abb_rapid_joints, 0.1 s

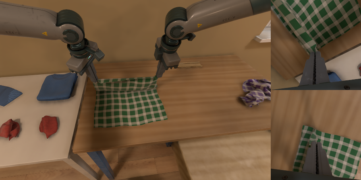R joints 126 33 -126 116 -84 60 157, 598 -169 994, 27 2 -96, -95 -15 -27, 2. L joints 117 33 -112 116 -88 72 -36, 593 138 995, 26 0 -97, -86 45 -23, 2. Torso joints 652. Base. Head -6 46. Camera 136 -8 1378, 69 -7 -72, -10 -100 0
T_ROB_R: MoveAbsJ [126.2,33.4,-125.9,116.4,-84.1,60.3,157.4], vmax, fine, tool0;
T_ROB_R: g_MoveTo 2.3;
T_ROB_L: MoveAbsJ [116.6,33.1,-111.8,115.7,-88.1,72.0,-36.5], vmax, fine, tool0;
T_ROB_L: g_MoveTo 2.4;
Set_torso [652.1];
Set_base [0.0,0.0,0.0];
Set_head [-5.7,45.9];

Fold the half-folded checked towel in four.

T_ROB_R: MoveAbsJ [125.6,33.7,-127.4,120.8,-87.9,59.1,162.2], vmax, fine, tool0;
T_ROB_R: g_MoveTo 0.0;
T_ROB_L: MoveAbsJ [115.5,33.5,-112.9,120.1,-91.0,71.4,-31.8], vmax, fine, tool0;
T_ROB_L: g_MoveTo 0.0;
Set_head [-5.7,45.8];
